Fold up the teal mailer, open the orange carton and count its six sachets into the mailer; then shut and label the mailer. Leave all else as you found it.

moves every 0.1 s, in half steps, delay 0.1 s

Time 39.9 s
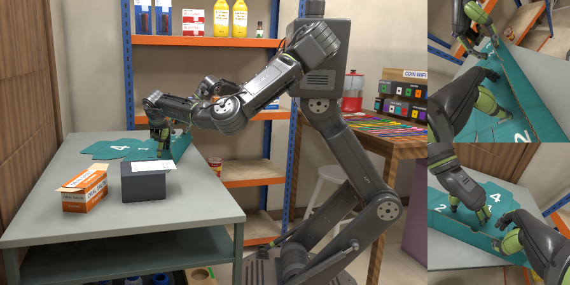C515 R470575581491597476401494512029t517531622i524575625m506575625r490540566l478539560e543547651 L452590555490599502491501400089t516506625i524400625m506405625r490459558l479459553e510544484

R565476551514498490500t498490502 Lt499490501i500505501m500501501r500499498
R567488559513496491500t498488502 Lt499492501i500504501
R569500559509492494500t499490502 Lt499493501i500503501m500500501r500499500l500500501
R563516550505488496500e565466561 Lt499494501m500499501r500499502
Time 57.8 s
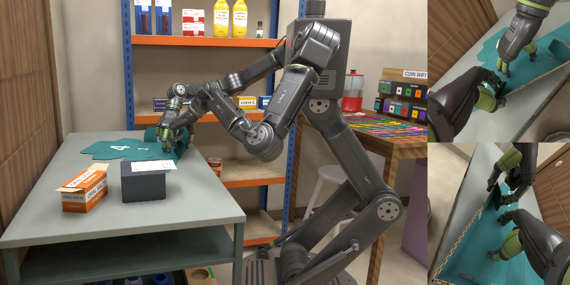C515 R457590569490600501485499401077t514502624i524596625m506592625r490541563l479539557e522537636 L471581545502599514599500487026t515473624i523427625m506438625r491459566l478461559e533560473

L496502510t502485495i500509498m500505498r499500497
L497502508t502491498r499500497l501500498
Rl500500501 L496502507t502491497i500506499m500505498l500500498
L495502508t503489496i499505499m500507497r500500497l500500498
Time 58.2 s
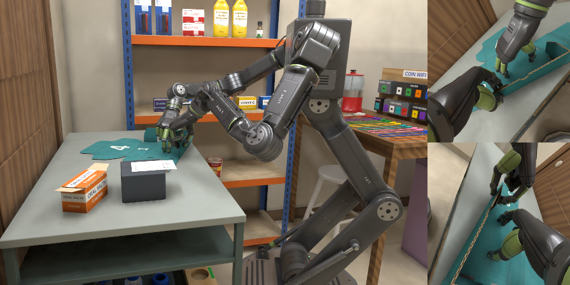C515 R457590569490600501486499401077t513502624i524596625m506592625r490540564l479540558e522537636 L471582546502599514599500487006t515460621i523438623m506441622r490459561l479460556e532560475

Lt503485494i499506499m499508497l500500498
Lt504482492i499508497m499509496r500499497l500499498
Lt504479490i499509497m499511495l500499498
Lt505478489i499510496m500512494r500499498l500499498
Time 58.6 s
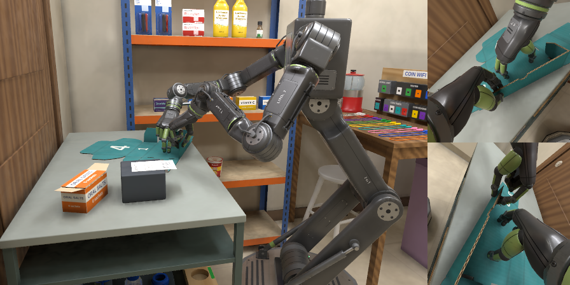C515 R457590569490600501485499401077t513502624i524595625m506592625r490540565l478540559e522537636 L471582546501599514599500487003t514459621i523439623m505442622r490459558l478460553e532560475

L498498506t504482491i499508497m500509495
L498478506t501493497i500503499m500504498l501500500
L497452505t500501500i500499500m499499500r500500501l500500501
L486434500501504503500t500503500i500497500m499497500
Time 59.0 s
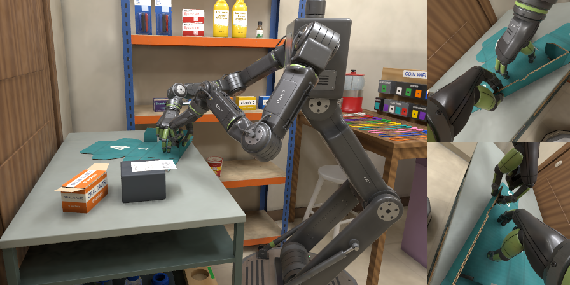C515 R457590569490600500486499401077t514502624i524595625m506592625r490540565l478540559e522537636 L471580546502599514599500487004t514460621i523439623m506442622r490459557l478459552e532560475

L474436493497510505500t500504500i500494500m500495500
L460458484496518507500t500516503i500488502m500487502r500500502l500500502
L447478475496526507500t500517503i501491502m501488502l500500503
L437490472496530510500t501515502i501493501m501490502r500501506l501502505
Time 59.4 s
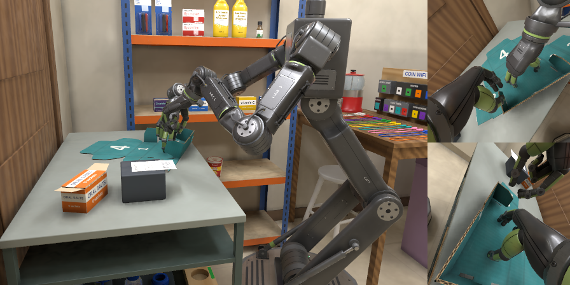C515 R457590569490600501485499401077t513503624i524596625m506592625r490540565l478540559e522537636 L463568543499599511596504474028t514472623i523429625m505430624r490459559l478459554e524554473

L435494472495532511500t501508501l501501504
L433494471495532511500i500498500r500501505l501501503
L433496471497532512500t500502501m500499501r500500502
L433506471496532510500l500500501
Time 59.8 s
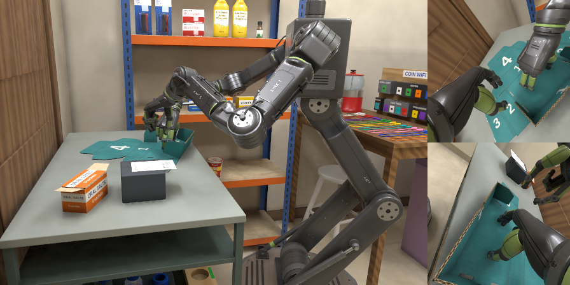C515 R457590569490600501485499401077t514503624i524596625m506592625r490540565l478540559e522537636 L448566536492599509586511451040t515481624i524426625m506426625r490460565l479461559e520547466

L432516473497532508500t500501500r500500501l500500501
L430530476498532506500
L426544479500532504500
L426554481499530502500
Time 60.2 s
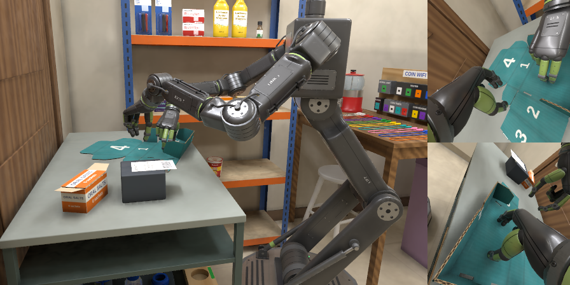C515 R457590569490600501486499401077t514502624i524596625m506592625r490540565l478540559e522537636 L435571531490599509573513433041t515481624i524426625m506425626r490460566l479461560e516543466

L430556484499528502500i500499500
L454538490499520502500
L483516496
hold
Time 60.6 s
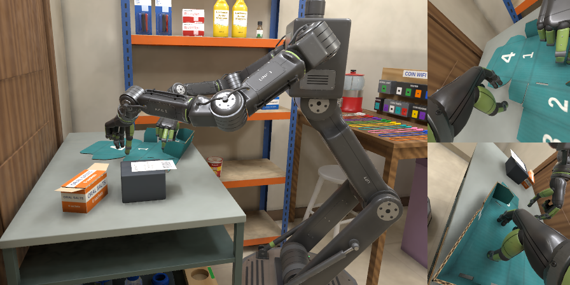C515 R457590569491600501486499401077t514502624i524596625m506592625r490540565l478540559e522537636 L423580528491599511560514422042t515482624i524425625m506425626r490460566l479461560e509539474

hold
L499500502
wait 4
L501500503
hold
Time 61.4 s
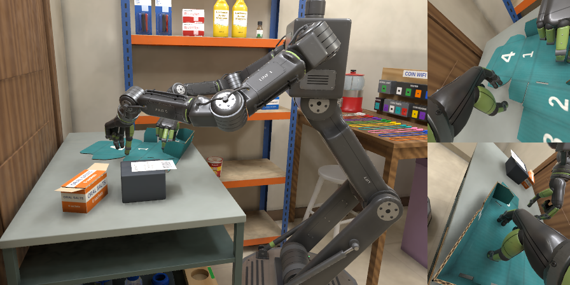C515 R457590569490600501486499401077t514502624i524596625m506592625r490540565l478540559e522537636 L423580528491599511561514422042t515482624i524425625m506425626r490460566l479461560e509539474

hold
L500518504500498500500
L498534506
L499540509
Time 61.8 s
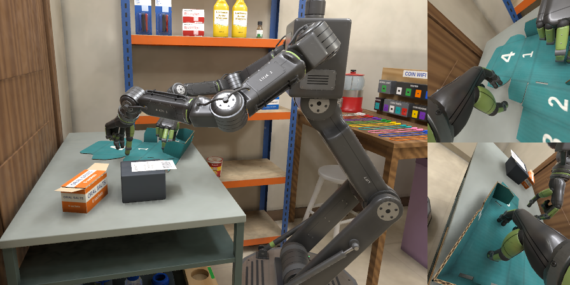C515 R457590569490600501486499401077t514502624i524595625m506592625r490540565l478540559e522537636 L424583528491599511561514422042t515482624i524425625m506425626r490460566l479461560e510540475

L499534509
L499528509
L500520507
L500512504
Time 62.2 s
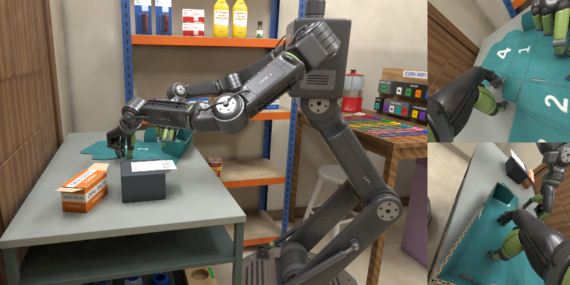C515 R457590569490600501486499401077t514502624i524596625m506592625r490540565l478540559e522537636 L423589530491599511561514422042t515482624i524425625m506425626r490460566l479461560e510542477

hold
hold
L501510510
L502506515t501499501
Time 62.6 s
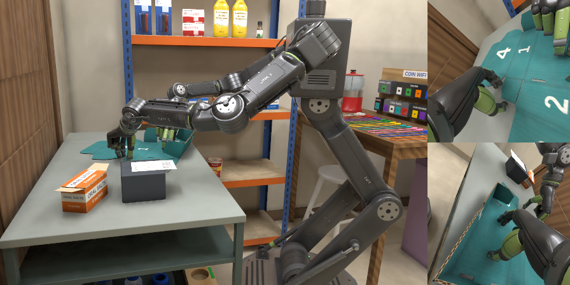C515 R457590569490600501485499401077t513502624i524596625m506592625r490540565l478540559e522537636 L423589530491599510561514422043t514482624i524425625m506425626r490460566l479461560e510542478

L501506517t502498501
L501506517
L502508515t503497500
L501506513
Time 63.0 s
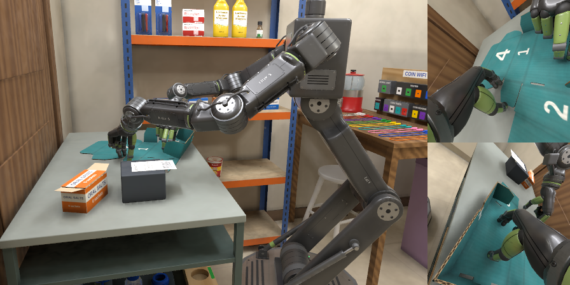C515 R457590569490600501486499401077t513502624i524595625m506592625r490540565l478540559e522537636 L424588532491599510561514422043t513483625i524425625m506425626r490460566l479461560e509542479

L501500510t504496500
L500492507t505496500
L498480506t506495500
L499472509t507495500
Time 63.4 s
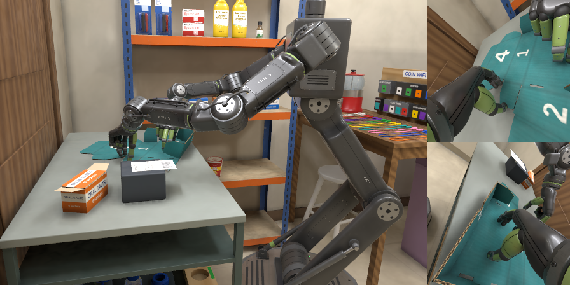C515 R457590569491600500486499401077t514502624i524595625m506592625r490540565l478540559e522537636 L424588533491599510561514422044t512484625i524425625m506425626r490460566l479461560e509541478

L500466514t507494500
L501464520501498498500t507494499
L502464530t507493499
L504466538t508493499
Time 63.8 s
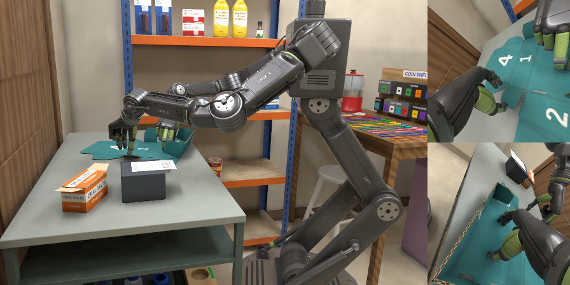C515 R457590569490600500486499401077t514502624i524595625m506592625r490540565l478540559e522537636 L424580535491599510562514423044t513484625i524425625m506425626r490460566l479461560e508540478

L506472546t508492499
L505484551t508492499
L506498554t508492499
L506512554t507492499
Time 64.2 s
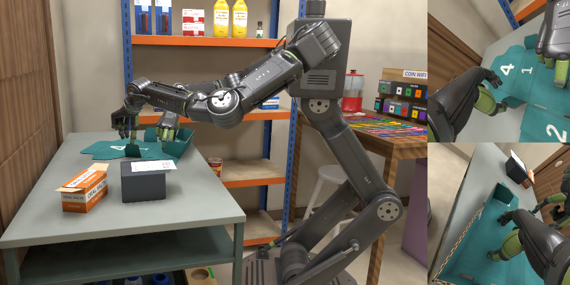C515 R457590569490600501485499401077t513502624i524595625m506592625r490540565l478540559e522537636 L425573544491599510562514423041t516481624i524425625m506425626r490460566l479461560e506538482

L505528544t503496500
L501534532t499501501
L501538524t495505502
L502536527t495505501
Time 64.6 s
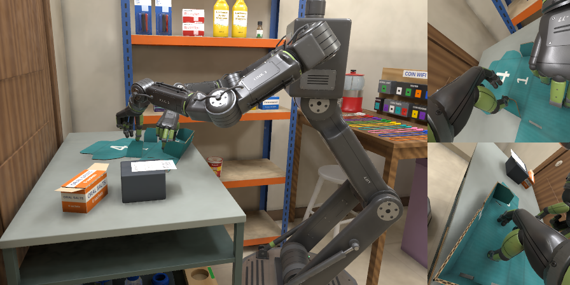C515 R457590569490600501485499401077t514503624i524596625m506592625r490540565l478540559e522537636 L426578552492599510562513423035t521475624i524425625m506425626r490460566l479461560e506540488

L503532528t496505501
L503530525t496505500
L501528520
L501526513t498503500
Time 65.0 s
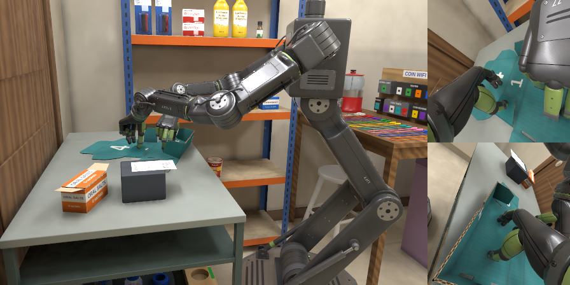C515 R457590569490600501486499401077t514503624i524596625m506592625r490540565l478540559e522537636 L427585558491599511562514423040t516480624i524425625m506425626r490460566l479461560e507542492

L498514506t499502500
L499510502
hold
hold
